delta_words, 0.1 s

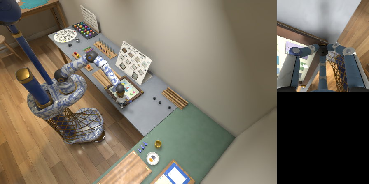R -148 1311 813, -1 100 1, -83 0 -56, 23, tips 0 -19 146, 17 10 146, -17 9 145. Base. Camera 2186, 0 81 59, 100 0 0

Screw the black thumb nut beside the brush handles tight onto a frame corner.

R right 0 tipnear 1 cw 30 close 15t500504498i492496497m507496497 B500500500
